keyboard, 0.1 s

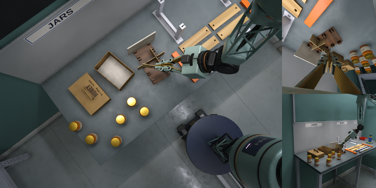R 99 966 236, -66 74 11, -17 -1 -98, 1. Camera 1104, 0 99 10, 100 0 0

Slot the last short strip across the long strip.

> a4 r1 w1 e4 x1
